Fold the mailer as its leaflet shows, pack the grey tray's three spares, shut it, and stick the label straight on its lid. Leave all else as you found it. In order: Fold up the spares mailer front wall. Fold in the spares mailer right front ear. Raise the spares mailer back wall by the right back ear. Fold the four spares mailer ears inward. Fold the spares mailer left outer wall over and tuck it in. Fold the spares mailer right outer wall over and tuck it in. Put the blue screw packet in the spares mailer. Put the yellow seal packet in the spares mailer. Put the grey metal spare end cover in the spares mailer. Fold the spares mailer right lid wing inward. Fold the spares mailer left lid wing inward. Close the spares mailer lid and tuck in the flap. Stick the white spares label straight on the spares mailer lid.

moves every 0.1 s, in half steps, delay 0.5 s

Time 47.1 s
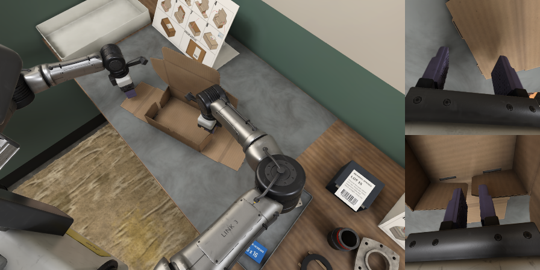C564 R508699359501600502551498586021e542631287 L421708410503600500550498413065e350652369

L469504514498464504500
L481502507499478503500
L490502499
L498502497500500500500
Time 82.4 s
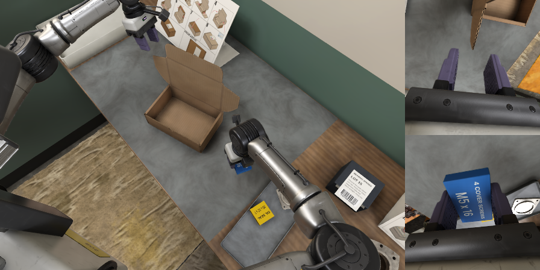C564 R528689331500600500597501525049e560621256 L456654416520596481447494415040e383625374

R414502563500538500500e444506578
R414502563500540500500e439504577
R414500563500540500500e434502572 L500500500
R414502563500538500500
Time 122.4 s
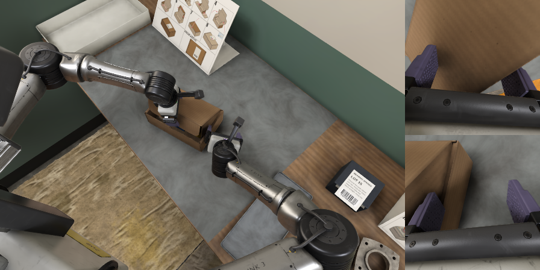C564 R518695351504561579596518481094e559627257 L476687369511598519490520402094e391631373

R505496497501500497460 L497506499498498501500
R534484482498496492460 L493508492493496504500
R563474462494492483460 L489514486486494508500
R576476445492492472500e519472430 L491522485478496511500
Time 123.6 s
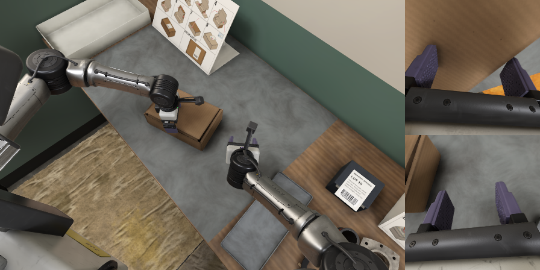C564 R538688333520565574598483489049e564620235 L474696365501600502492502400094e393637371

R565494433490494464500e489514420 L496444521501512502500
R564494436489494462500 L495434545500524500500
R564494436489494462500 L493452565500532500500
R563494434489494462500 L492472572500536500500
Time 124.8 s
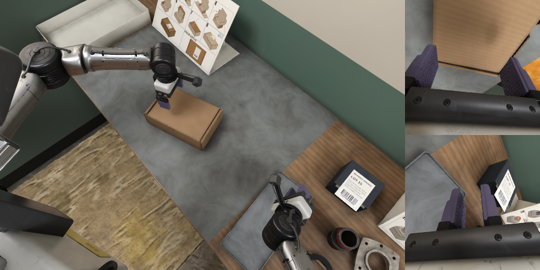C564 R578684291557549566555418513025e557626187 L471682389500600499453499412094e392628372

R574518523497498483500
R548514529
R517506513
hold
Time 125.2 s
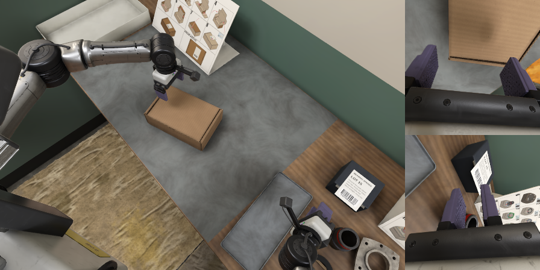C564 R592683279566538565531408522025e552626178 L471681390500600500449500414094e392628372

hold
hold
hold
R501498502
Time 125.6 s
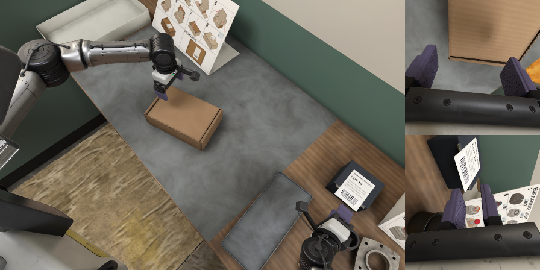C564 R602686282568534565524406524025e555626184 L471681391500600500449500414094e392628372

L503502501
L503500501
hold
hold
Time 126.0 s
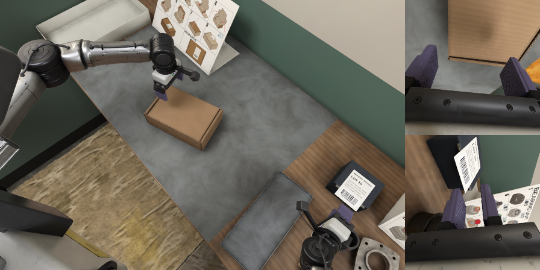C564 R602686282568534565524406523025e555626184 L471681391500600500449500414094e392628372

R498500501
R504510507
R515528517
R525540527
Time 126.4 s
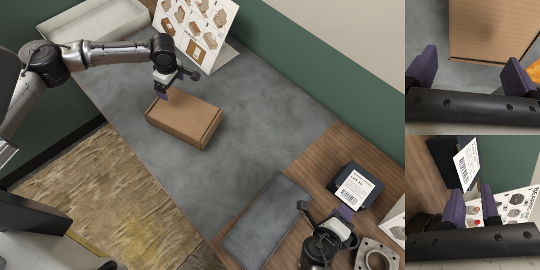C564 R602685282568534565524406523025e555626184 L472681391500600500449500414094e392628372

R531540533
R535530535
R539516537
R531504533
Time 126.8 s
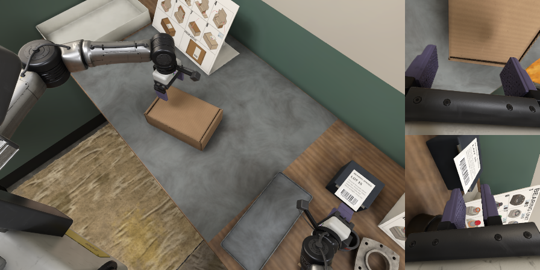C564 R603688283568534565524406524025e557627187 L471681390500600500449500414094e392628372

R518500517
R504500502
hold
hold
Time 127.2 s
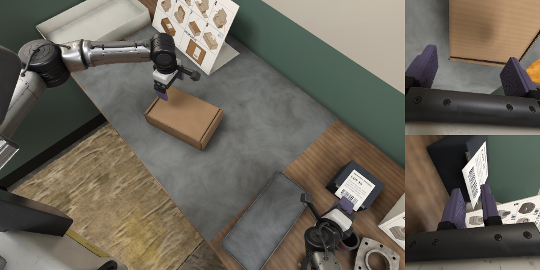C564 R612694292568534565524406523025e561628199 L471681391500600500449500414094e392628372

hold
hold
R499500498
hold
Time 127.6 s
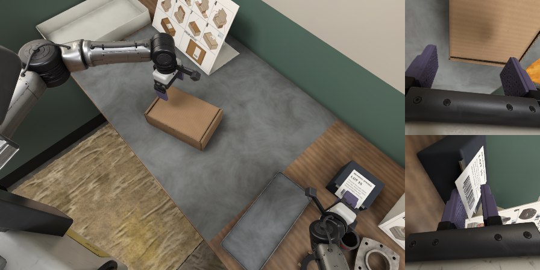C564 R613694293568534565524406523025e562628201 L471681390500600500449500414094e392628372

hold
hold
R500500500500500500475
hold
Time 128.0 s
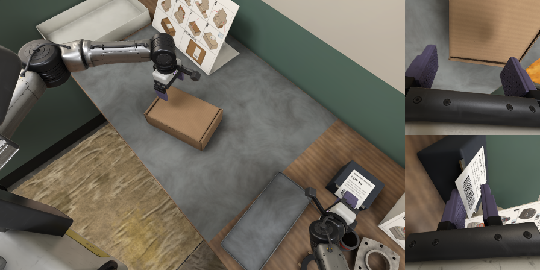C564 R613694293568534565524406523025e562628201 L471681391500600500449500414094e392628372

hold
hold
hold
hold
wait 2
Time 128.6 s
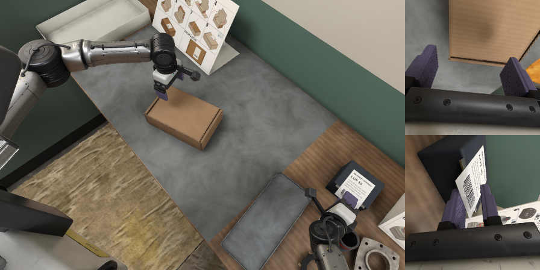C564 R612694293568534565524406523016e562628201 L471681391500600500449500414094e392628372

hold
hold
R497492495 L500500500500500500460
R492480491 L500500500500500500460
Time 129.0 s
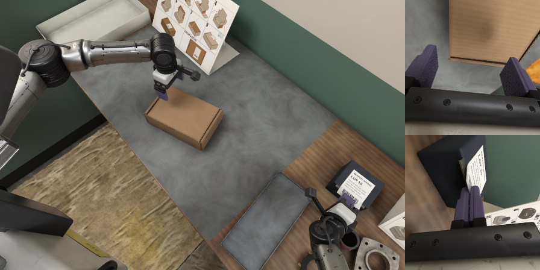C564 R613694293568534565524406523000e562628201 L472681391500600500449500414094e392628372

R482458483 L499502498500500500460
R477444477
R465436470 L500500500500500500460
R448436468 L501498502500500500460
R430452488498498501500 L500500500500500500460
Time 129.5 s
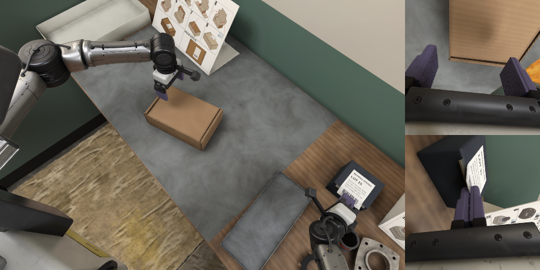C564 R612692292568534565524406524000e561628199 L472681391500600500449500414094e392628372

R415472518497494502500 L497500499500500500460
R407488551498494504500 L498500501500500500460
R405496567499494503500 L499498503500500500460
R403500572497492502500
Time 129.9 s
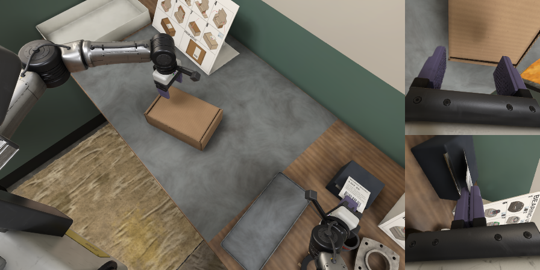C564 R604680286568534565524406524000e556626186 L472681391500600500449500414059e392628372

R404500569497492502500
R404500569497494502500
R404502569497494502500e525500592
R402500570498492504500e520498603
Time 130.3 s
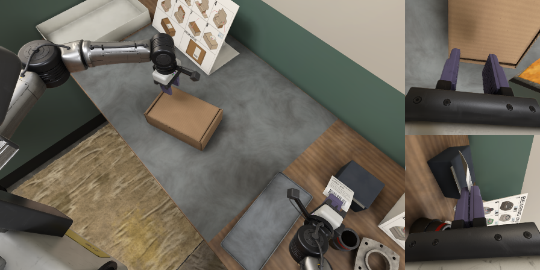C564 R586676294565536567525407526000e557626189 L471681391500600500449500414023e392628372

R404500569498492504500
R404500569497494502500
R402500570497494502500e500506621
R401500569497494502500e495504620
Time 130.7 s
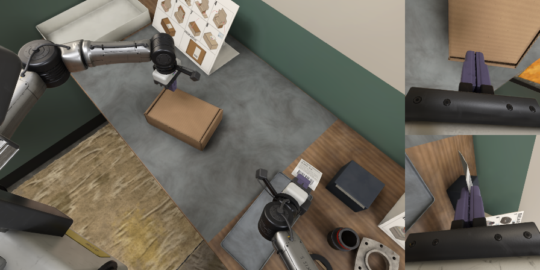C564 R569676307562539569525408529000e563626206 L471681391500600500449500414000e392628372

R404500569497492502500e485508619
R404500569497492502500e474510620 L502500499
R404500569498494504500e470506616
R403500568498494504500e460508615
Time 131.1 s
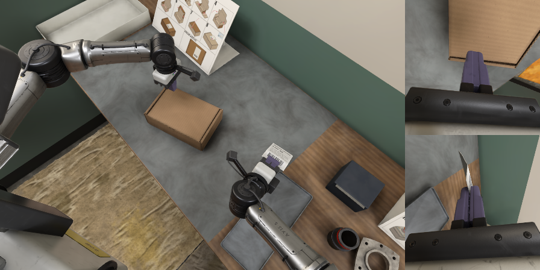C564 R549676321557541571526409533000e565627229 L471681391500600500449500414000e392628372

R403502568497494502500e455510608
R403500568497492502500e448508604
R404500569497492502500e444508597
R406500568497494502500e437506594
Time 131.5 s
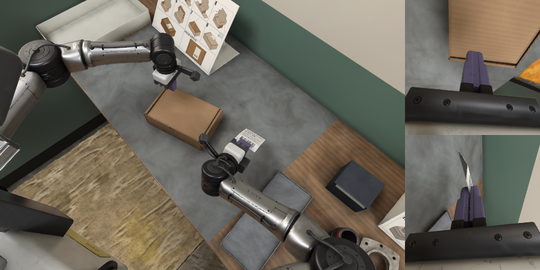C564 R528676336553544572525410536000e560629254 L471681391500600500449500414000e392628372

R403500568498494504500e433510587
R403498568498492504500e429508580
R410500564497492502500e432508569
R442500539e454502544
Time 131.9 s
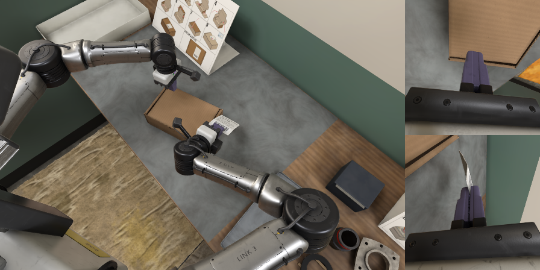C564 R508676350549547574525412539000e550631276 L471681391500600500449500414000e392628372

R478500513
hold
hold
hold
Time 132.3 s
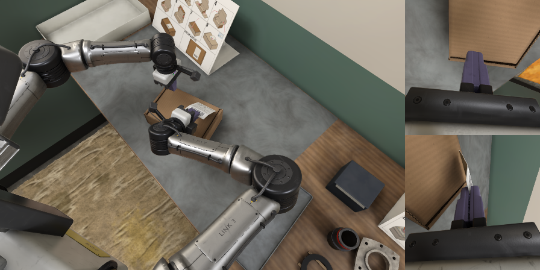C564 R489676365544549575525413542000e535632293 L471681391500600500449500414000e392628372

hold
hold
L497500499
hold
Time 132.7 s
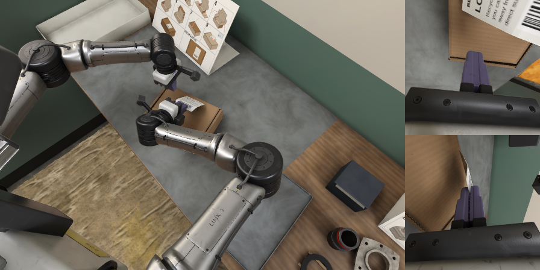C564 R484676368543550575525413543000e533632295 L472681390500600500449500414000e392628372

hold
hold
hold
R498514497 L523502491
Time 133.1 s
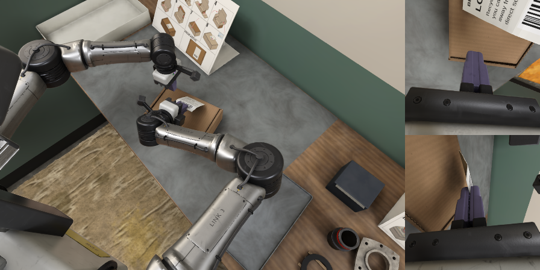C564 R484676368543550575525413543000e533632295 L471681391500600500449500414000e392628372

R494530494 L544504483
R493538488 L557506478500498500500
R493534485 L553508480
R491534485 L550512479
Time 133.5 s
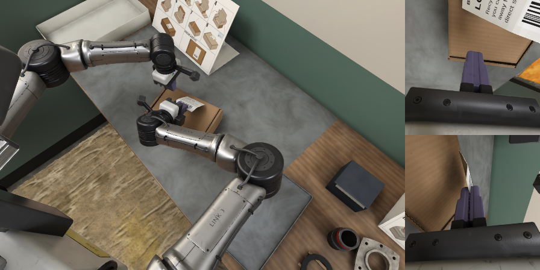C564 R484676368543550575525413543000e533632295 L471681391500600500449500414000e392628372

R492534486 L547516477
R493536488 L544522471e544508480
R494534490 L537530473e535512481
R496522493 L521546480e522522487
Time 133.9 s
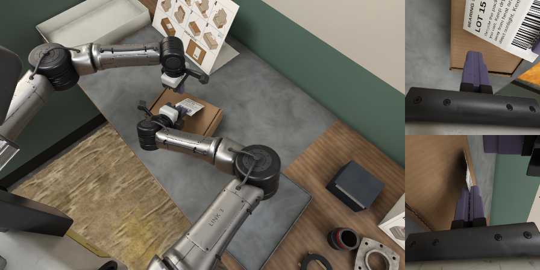C564 R482683366543550575525413543000e532637295 L481683387500600500450499413000e402629369

L504558491e505530492
L498550497
L500536500
L503516501
